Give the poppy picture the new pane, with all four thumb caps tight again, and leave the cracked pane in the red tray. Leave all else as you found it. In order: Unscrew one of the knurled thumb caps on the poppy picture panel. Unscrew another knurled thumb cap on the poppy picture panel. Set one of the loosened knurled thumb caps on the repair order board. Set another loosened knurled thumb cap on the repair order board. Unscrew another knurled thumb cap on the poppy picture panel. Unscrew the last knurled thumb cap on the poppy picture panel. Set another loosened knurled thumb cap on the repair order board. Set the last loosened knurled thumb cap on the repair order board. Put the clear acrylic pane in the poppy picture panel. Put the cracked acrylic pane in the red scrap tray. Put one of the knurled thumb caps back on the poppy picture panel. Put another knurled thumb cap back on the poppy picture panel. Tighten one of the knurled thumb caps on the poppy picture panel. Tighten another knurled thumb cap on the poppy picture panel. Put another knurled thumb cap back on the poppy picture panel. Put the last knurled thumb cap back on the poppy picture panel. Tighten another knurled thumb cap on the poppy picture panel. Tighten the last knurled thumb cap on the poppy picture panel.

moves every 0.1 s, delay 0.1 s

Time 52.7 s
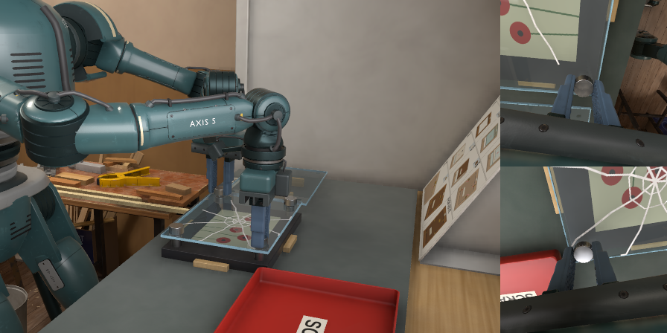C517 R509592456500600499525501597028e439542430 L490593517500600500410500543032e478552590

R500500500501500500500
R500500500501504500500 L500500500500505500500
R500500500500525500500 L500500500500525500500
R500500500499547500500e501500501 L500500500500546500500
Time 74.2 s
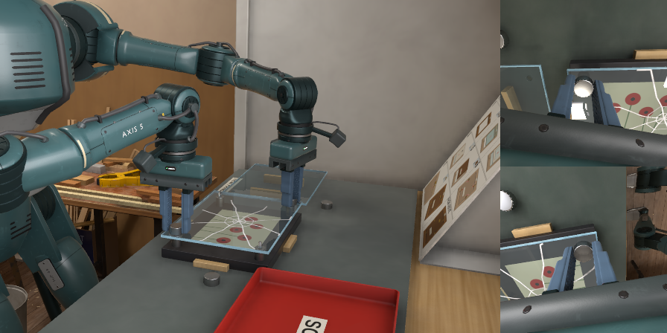C517 R474593467500600500403500526023e423552414 L525594505500600500446500416023e484534568

R500500500500496500500 L500500500500496500500
R500500500500475500500 L500500500500476499500
R500500500500453500500 L500500500500453499500e500500502
R500500500500443499500 L500500500500443500500
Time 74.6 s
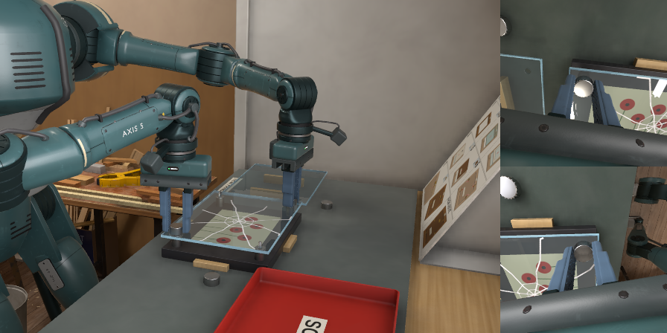C517 R474593467500600500400500490023e423551413 L525594505500600500479500402023e484534568

R500500500501441499500e502488496 L500500500500441500500
R500500500501441500500 L500500500501441500500
R500500500501442500500 L500500500501442500500
R500500500501441500500 L500500499501441499500e500500499
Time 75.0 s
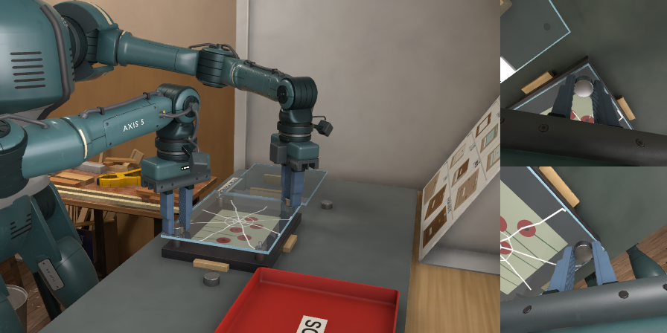C517 R474593467500600499444499417023e424547412 L525594505500600500562500421023e484535569

R501500500501441500500 L500500499501441499500
R501500500501441500500 L500500499501441500500
R501500500502441500500 L500500499500440500500
R501500500502441500500e501491497 L500500499500441500500e500501500
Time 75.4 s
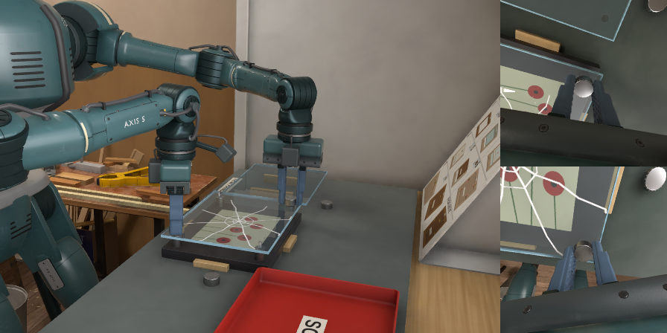C517 R474593467500600499529499404023e425544411 L525594505500600500600500498023e484536568

R500500500502440499500 L501500499500441500500
R500500500501441499500 L501500499500441499500
R500500500501441500500 L501500499501441499500
R500500500500441500500 L501500499501441499500e499502499
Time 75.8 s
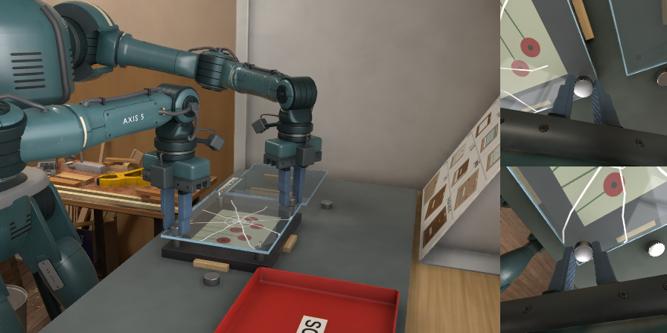C517 R474593467500600500593500462023e425541410 L525594505500600500565500576023e484537568

R500500500500441500500 L501500499500440499500
R500500501501441500500e502490499 L501500500500441499500
R500500501501441500500 L501500500501441499500
R500500500501441500500 L501500500501441499500e500501499
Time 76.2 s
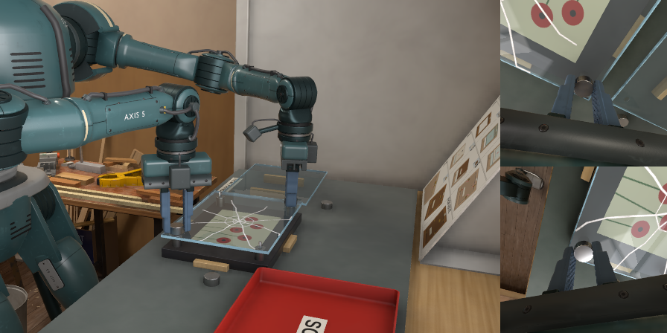C517 R474593467500600500588500548023e426537410 L525594505500600500481500598023e483539568

R500500500501441500500 L501500500501441499500
R500500500501440500500 L501500500501440500500
R500500500501441499500 L501500500500441500500
R500500500501441499500 L501500500500441499500e499502501
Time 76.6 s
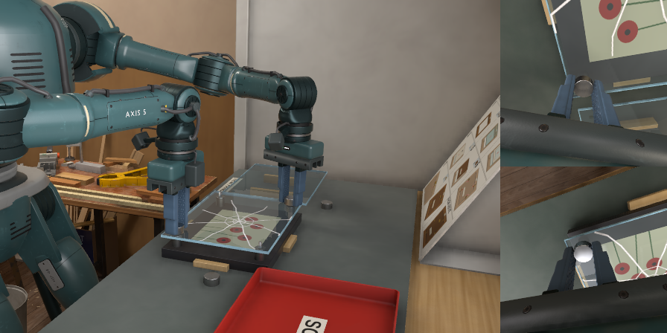C517 R474593467500600499517501598023e426535410 L525594505500600500412500547023e483541568

R500500500501446500500 L501500501501446499500
R500500500501466500500 L500500501501466500500
R500500500501488500500 L500500501500488500500
hold
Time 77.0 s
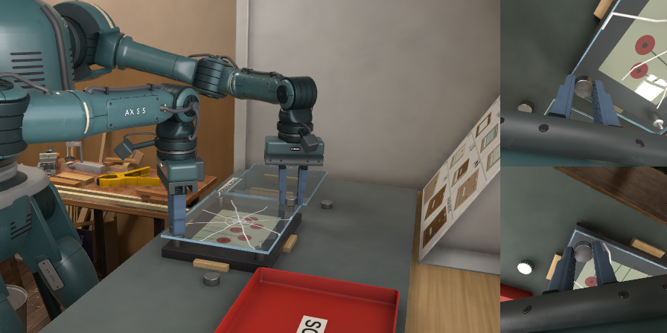C517 R474593467500600499466501594023e426534410 L525594505500600500400500497023e483541568

hold
R500500500501500501512 L500500500500500500512
hold
hold
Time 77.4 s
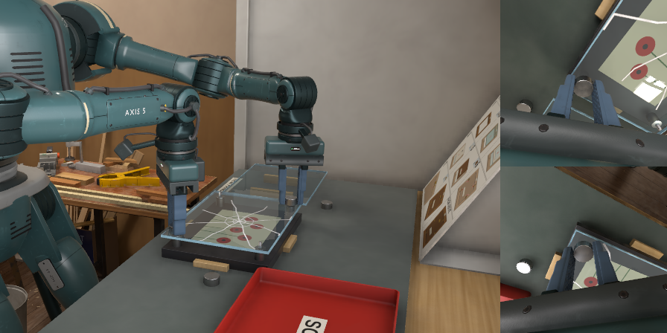C517 R474593467500600500466500594030e426534410 L525594505500600500400500496029e483541568

L500500500
R500500500500504500500 L500500500500504500500
R500500500500525500500e500499500 L500500500500525500500
R500500500499547500500 L500500500500547500500
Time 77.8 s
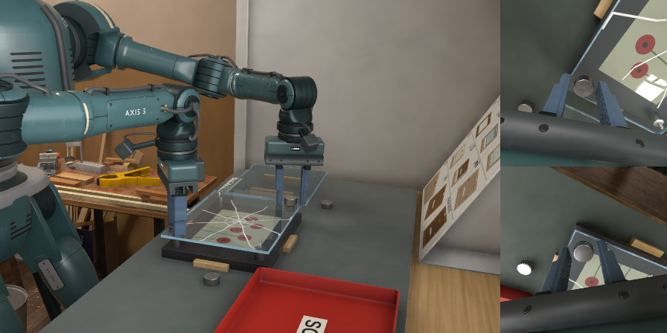C517 R474593467500600500481500598035e426534410 L525594505500600500401500512035e483541568

R500500500499556500500 L500500500500556500500
R500500501499558500500 L500500500500559501500
R500500500499559500500 L500500500500559501500e501494501
R500500500500559500500e499504500 L500500500499558500500
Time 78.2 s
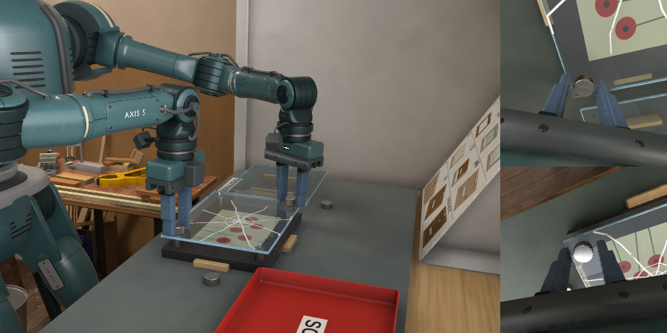C517 R474593468500600500562500578035e426537410 L525594505500600500445500584035e483539568

R499501500500559500500 L500499500499559500500
R500500500499558501500 L500499500500559501500
R500500500499559501500 L500500500500559501500
R500500500499560500500e500504501 L500501500500559500500e501495501
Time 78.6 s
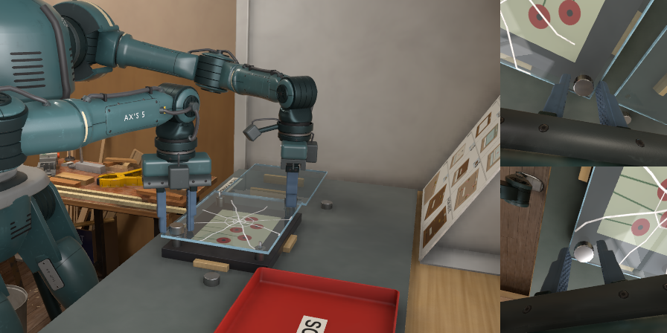C517 R474593467500600500600500501035e425539410 L525594505500600500530500595035e483538568

R500500500499559500500 L500500500499559500500
R501500500500559500500 L500500500499559501500
R500500500500560500500 L500500500500559501500
R500500500499559500500e499505501 L500500500500559500500
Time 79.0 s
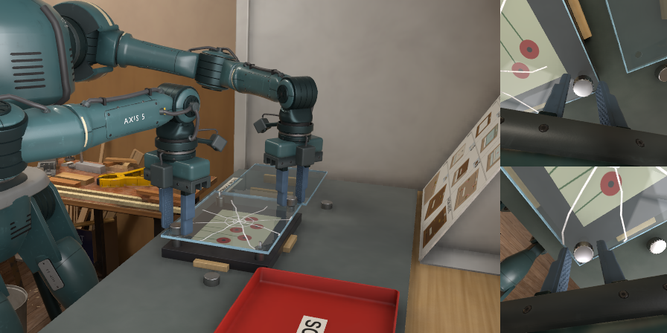C517 R474593467500600500564500423035e425542411 L525594505500600500593500538035e484537568

R500500500499559500500 L500499500500560500500
R500500500500559501500 L500500500500559500500e501495500
R500500500500559501500 L500501500499559500500
R500500500499559500500 L500500500499559501500
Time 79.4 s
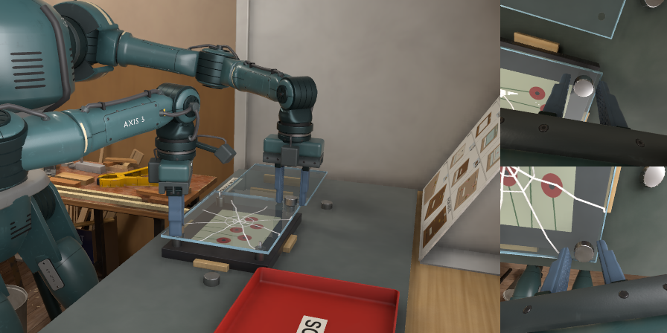C517 R474593467500600500492500400035e425544411 L525594505500600500592500462035e484535568

R500501500499559500500e498507501 L500500500500559501500
R500500500500559500500 L500500499500559500500
R500500500500559500500 L500500500499559500500e501495501
R500500500499558500500 L500500501499558500500
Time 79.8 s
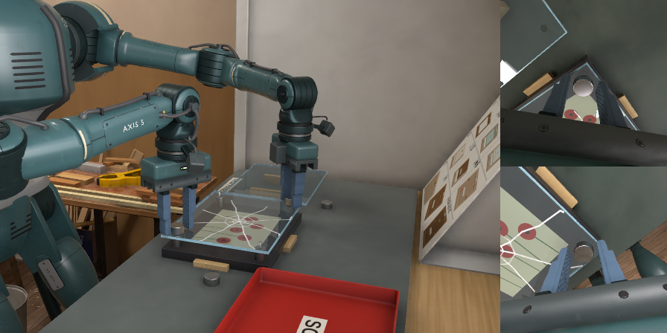C517 R474593467500600500412500453035e424549412 L525594505500600500518500402035e484534568

R500500500499559501500 L500499500500559500500
R500500500500555500500e499507503 L500500500500555500500
R500500500500535500500 L500500500500535500500
R500500500 L500500500500512500500
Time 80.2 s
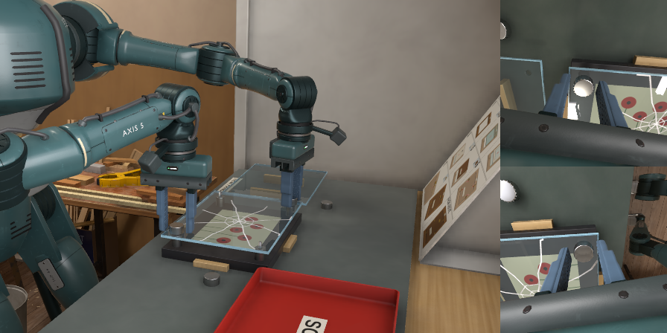C517 R474593467500600500403500524035e423552414 L525594505500600500447500415035e484533569

R500500500500502500500
R500500500
hold
R500500500500499500464 L500500500500500500464
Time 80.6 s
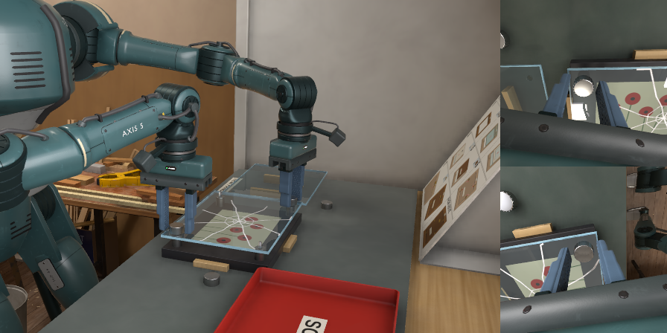C517 R474593467500600500404500526035e423552414 L525593505500600500446500416035e484533568

hold
R500500500
hold
R500500500500496500500 L500500500500496500500
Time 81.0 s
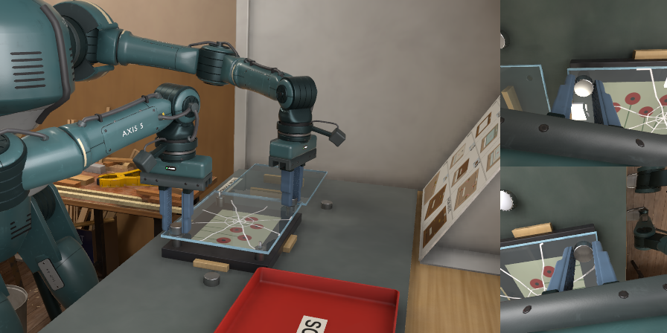C517 R474593467500600500403500526024e423552414 L525593505500600500446500416024e484533568

R500500500500476500500 L500500500500476500500
R500500500500454500500 L500500500500453500500e500500500
R500500500501443500500 L500500500500443500500
R500500500501441499500 L500500500500441500500
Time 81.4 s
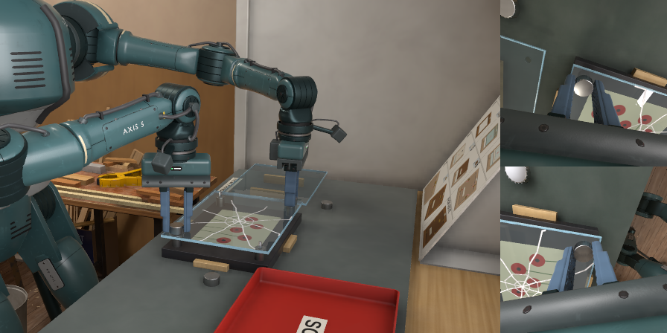C517 R474593467500600500402500480024e424550413 L525593505500600500489500401024e484534568

R500500500501441499500 L500500500501441500500
R500500500501440500500e502489497 L500500500501441499500e501500500
R500500500501441500500 L500500500501441499500
R500500500501441499500 L500500500501440500500
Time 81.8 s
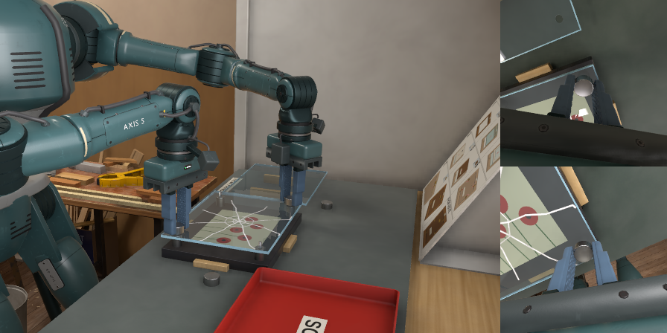C517 R474593467500600500464500407024e424545412 L525593505500600500578500437024e484535569

R500500500501441499500 L500500500500441500500
R500500500501441500500 L500500500500441500500e500501500
R500500500501440500500 L500500500500440500500
R500500500501441500500e502489498 L500500500501442500500
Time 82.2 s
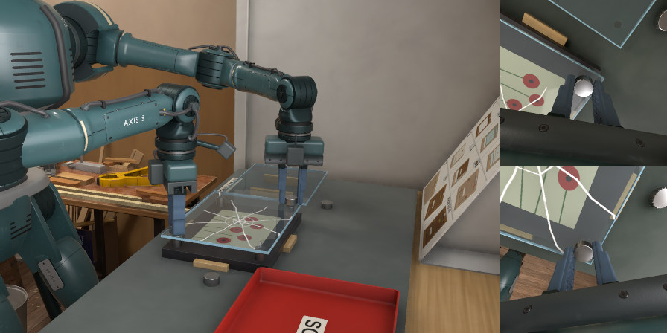C517 R474593467500600499550499413024e425543411 L525593505500600500598500521024e484536569

R500500500501441500500 L500500500501441500500
R500500500501441500500 L500500500501440499500
R500500500501441500500 L500500500501441499500e500501500
R500500500501441500500 L500500500500441499500
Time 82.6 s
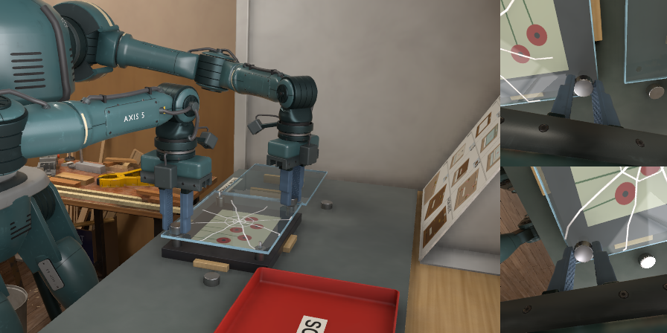C517 R474593467500600500596500473024e425540410 L525593505500600500555500583024e484537568

R500500500501441500500 L500500500500441499500
R500500500501441500500 L500500500501441500500
R500500500500441500500e502492500 L500500500501441500500e500501497
R500500500500441500500 L500500500501441500500
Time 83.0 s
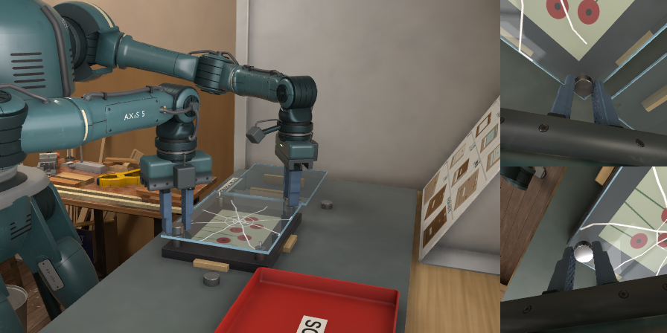C517 R474593467500600500575500566024e426537410 L525593505500600500460500592024e483539568

R500500500501440500500 L500500500501441499500
R500500500501441500500 L500500500501441499500
R500500500501441499500 L500500500501440500500e499502499
R500500500501445499500 L500500500500444500500
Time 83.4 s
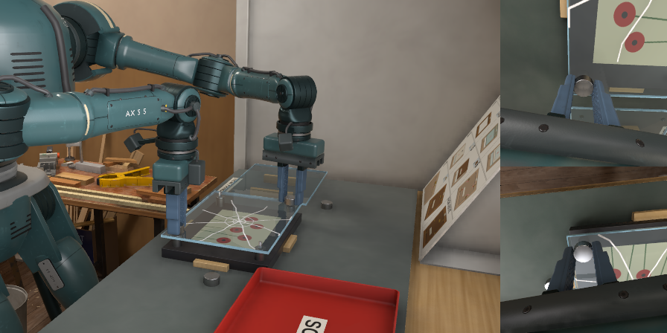C517 R474593467500600499496501600024e426535410 L525593505500600500404500526024e483540568

R500500500501466500500 L500500500500466500500
R500500500501487500500 L500500500500488500500
hold
hold
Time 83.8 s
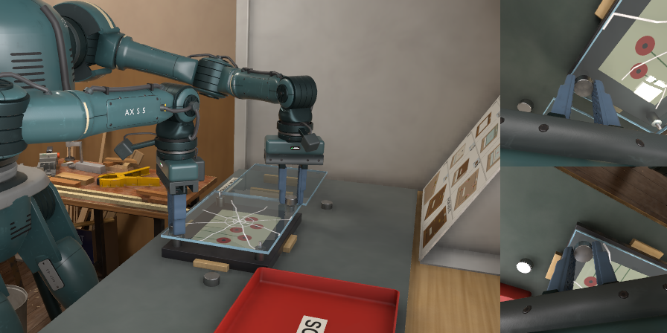C517 R474593467500600500465500594024e426534410 L525593505500600500400500496024e483541568

R500500500500500501512 L500500500500500500512
hold
R500500500501501500500
hold
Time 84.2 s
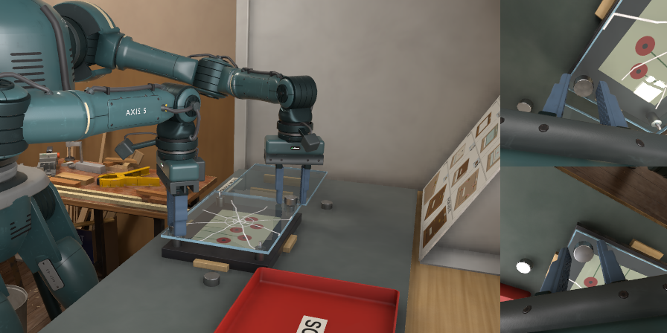C517 R474593467500600500466500594036e426534410 L525593505500600500400500496036e483541568

R500500500500504500500 L500500500500504500500
R500500501500524500500e501499501 L500500500500525500500
R500500501499546500500 L500500500500547500500
R500500500499557500500 L500500500500557500500
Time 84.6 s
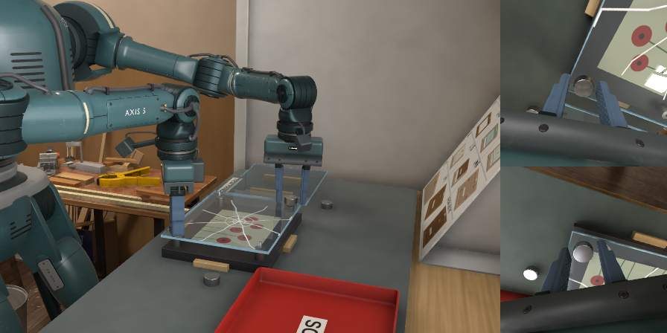C517 R474593468500600500491500600036e426534410 L525593505500600500402500522036e483541568

R500500500500559500500 L500500500500558501500e501493501
R500500500500559500500 L500500500500558501500
R500500500499559500500e500503501 L501500500499559501500
R500500500499559501500 L500500500499559501500
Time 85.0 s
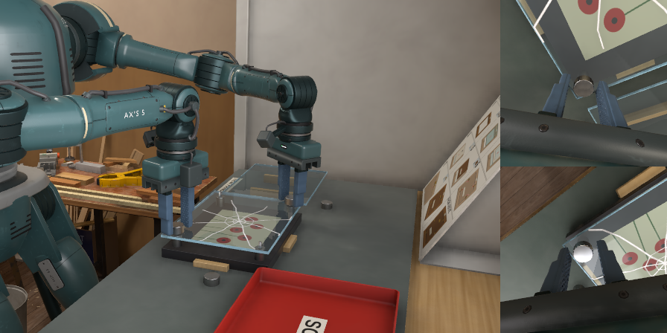C517 R474593468501600500578500563036e426537410 L525593505500600500464500593036e483538568

R500500500500559501500 L500500501499559500500
R500500500500558500500 L500500500500559500500
R500500500499559500500e500503500 L500500500500559500500e501495500
R500500500499559501500 L500500499500559500500
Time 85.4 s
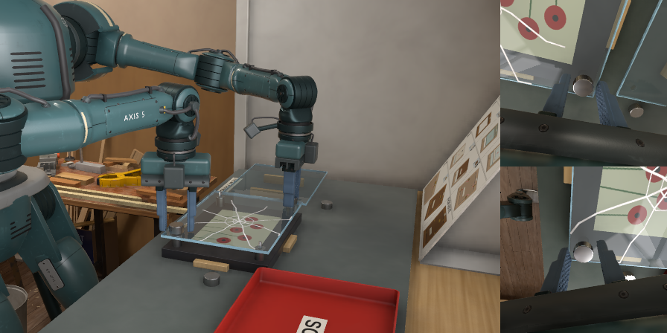C517 R474593468500600500598500478036e425539410 L525593505500600500550500586036e484537568

R500500500499558501500 L500500500500558501500
R500500500499559500500 L500500500500559501500
R500500500499559500500 L500500500499559500500e501494502
R500500500500559500500 L500500500499559500500
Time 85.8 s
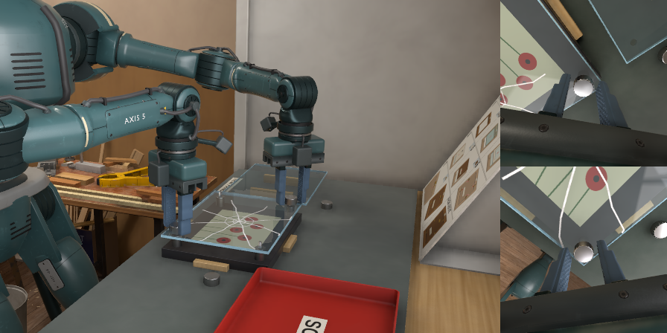C517 R474593468500600500545500411036e425542411 L525593505500600500599500516036e484536568

R500500500500559500500 L500500500500559500500
R499501499500560500500e499505501 L500500500500560501500
R500500500499559500500 L500500500500559501500
R500500500499558501500 L500500500499558500500
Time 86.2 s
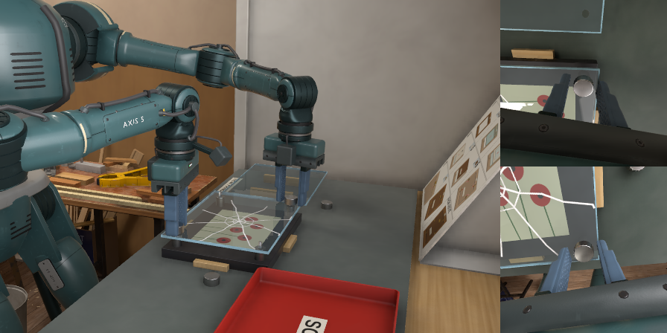C517 R474593467500600500459500409036e424545411 L525593505500600500574500433036e484535568

R500500500500558501500 L500500500499559500500e501496501
R500500500500559500500 L500500500500559500500
R500500500499559500500 L500500500500558500500
R500500500499558500500 L499500500500558501500
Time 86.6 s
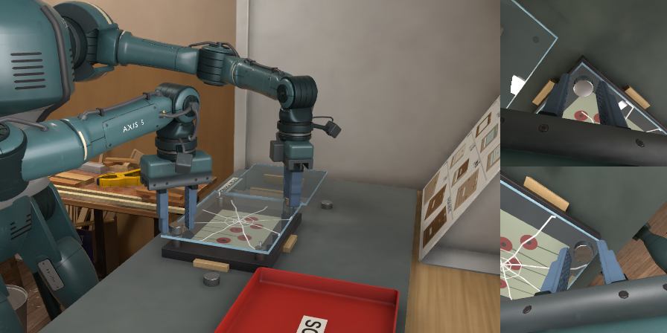C517 R474593467500600500404500474036e424549413 L525593505500600500496500400036e484534568

R500500501499555500500e499507503 L500500500499555501500e500497500
R500500500500535500500 L500500500499535500500
hold
R500500500500502500500 L500500500500502500500
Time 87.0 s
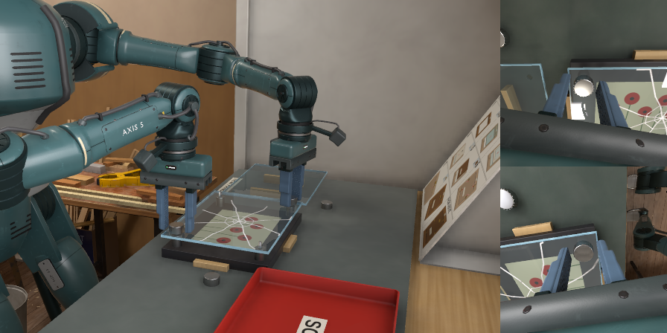C517 R474593467500600500403500526036e423551414 L525593505500600500446500416036e484533569

hold
R500500500
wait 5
R500500500500500500464 L500500499500500500464
hold
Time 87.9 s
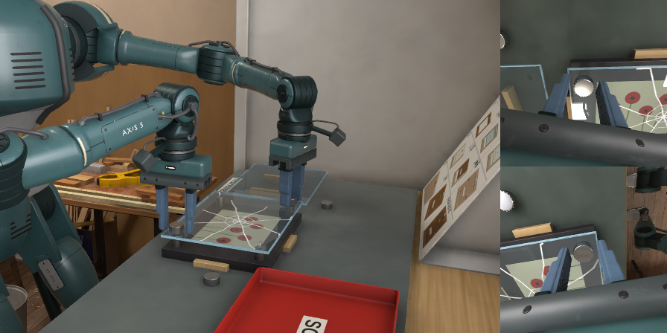C517 R474593467500600500404500526036e423551413 L525593505500600500446500416036e484533568

hold
hold
L499500500
hold
R500500500500486500500 L499500500500487500500
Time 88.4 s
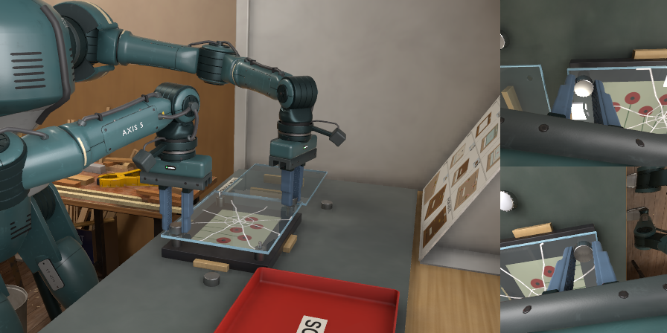C517 R474593467500600500404500526024e423551413 L525593505500600500446500416023e484533568

R500500500500463500500 L499500500500463500500
R500500500501447500500 L499500500501446500500
R500500500501442500500 L499500500501441500500e500500499
R500500500501441500500 L499500500501441500500
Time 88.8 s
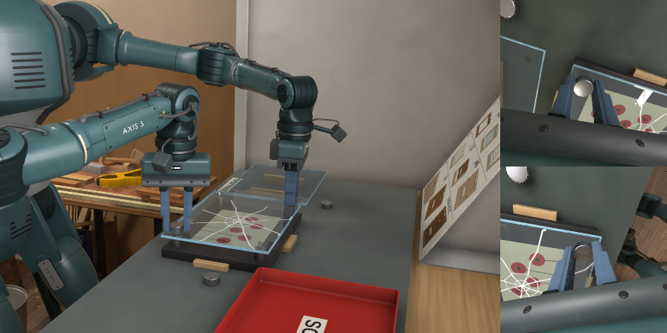C517 R474593467500600500405500469024e424549413 L525593505500600500501500400023e484534569

R500500500501441499500e502489497 L499500500501441500500
R500500500501441499500 L499500500501441500500
R500500500501441499500 L499500500501441500500
R500500500501442500500 L499500499501442500500e500501498
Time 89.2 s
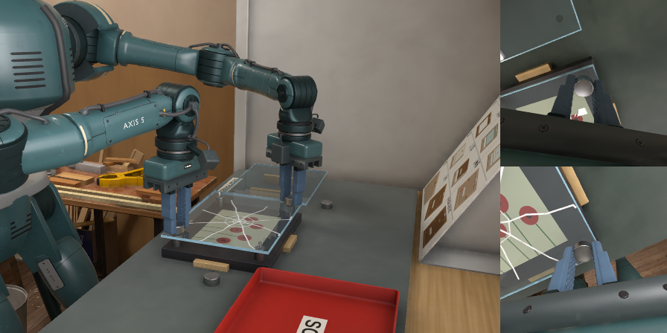C517 R474593467500600500465500406023e424545411 L525593505500600499578500438023e484535569

R500500500501442500500 L499500499501441500500
R500500500501440500500 L499500499501440500500
R500500500501440500500e501490497 L499500499500441500500
R500500500501441500500 L500500499500441500500e500501499
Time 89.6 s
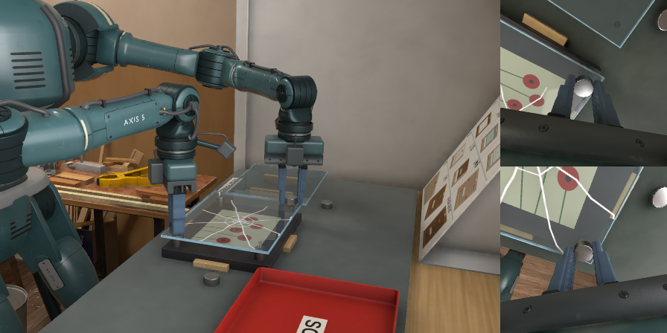C517 R474593467500600499540499408023e425543411 L525593505500600500600500510023e484536568

R500500500501442500500 L500500499500441500500
R500500500501441500500 L500500499500441499500
R500500500501441500500 L500500499501441499500
R500500500501441500500 L500500499501441500500e499501499
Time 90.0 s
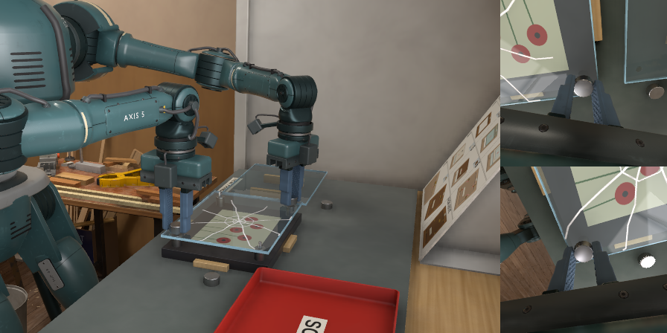C517 R474593467500600499599499484023e425539410 L525593505500600500546500589023e483538568

R500500500501441500500 L500500499500441500500
R500500500501441500500 L500500500500441499500
R500500500501441500500 L500500500501441499500
R500500500501441500500e502492500 L500500500501441500500e500501498
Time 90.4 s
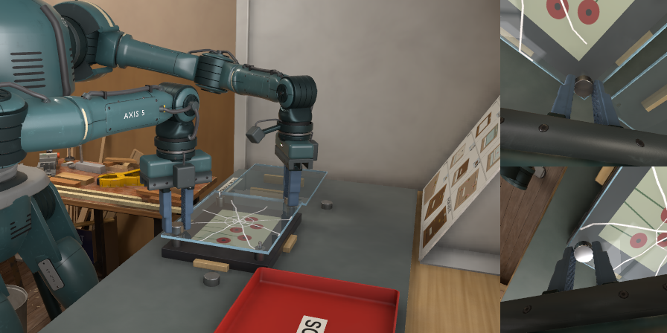C517 R474593467500600500575500566023e426537410 L525593505500600500460500592023e483539568

R500500500501441500500 L500500500500441500500
R500500500501440500500 L500500500500441500500
R500500500501441499500 L500500500501441500500
R500500500501455499500 L500500500501454500500
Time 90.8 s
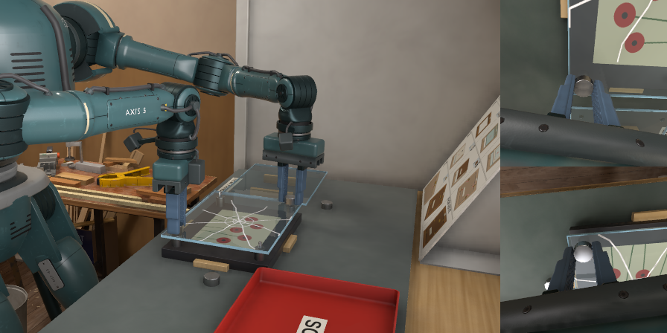C517 R474593467500600500506500600023e426535410 L525593505500600500407500537023e483540568

R500500500501478500500 L500500500500478500500e500499501
hold
hold
R500500500501501500512 L500500500500500500512
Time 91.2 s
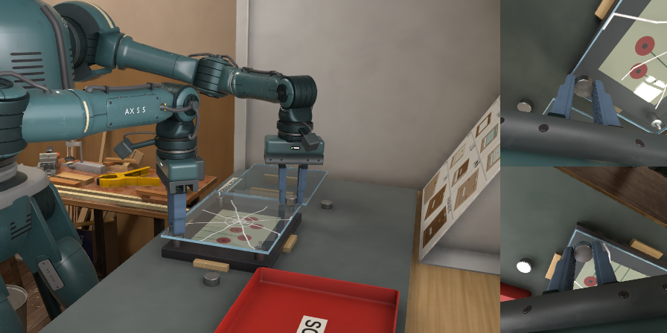C517 R474593467500600500465500594023e426534410 L525593505500600500400500496023e483541568

hold
hold
hold
R500500500500504500500 L500500500500504500500
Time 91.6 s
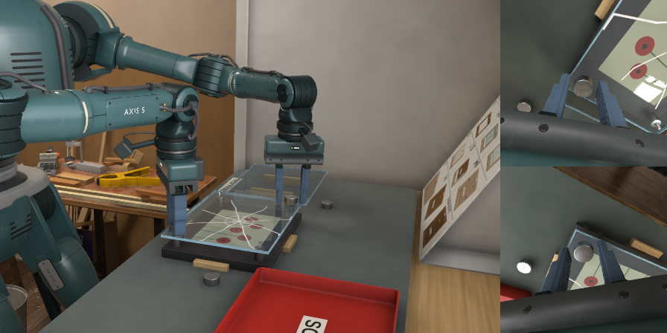C517 R474593467500600500466500594035e426534409 L525593505500600500400500496035e483541568

R500500500499524500500 L500500500500525500500
R500500500499546501500e501500501 L500500500500547500500
R500500501500557501500 L500500500500557500500
R500500500500559500500 L500500500500559500500
